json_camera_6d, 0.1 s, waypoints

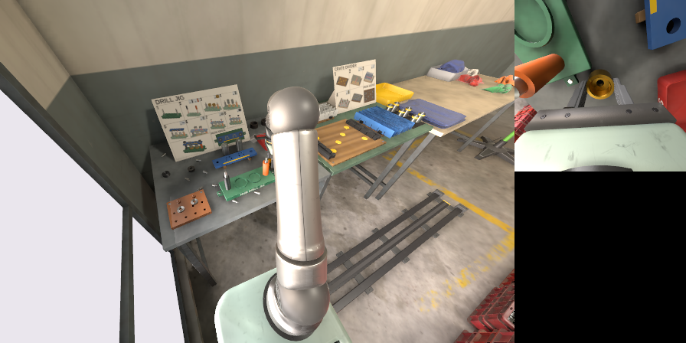R 70 -48 845, 0 69 72, -22 -70 68, 48. Base. Head -22 46. Camera 599, 0 -69 -72
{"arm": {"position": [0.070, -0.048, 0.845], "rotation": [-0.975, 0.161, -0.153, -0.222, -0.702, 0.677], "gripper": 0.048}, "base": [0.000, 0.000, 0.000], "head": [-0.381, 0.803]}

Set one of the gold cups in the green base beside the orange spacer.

{"arm": {"position": [0.069, -0.082, 0.809], "rotation": [-0.975, 0.161, -0.153, -0.222, -0.702, 0.677], "gripper": 0.036}, "base": [0.000, 0.000, 0.000], "head": [-0.379, 0.803]}
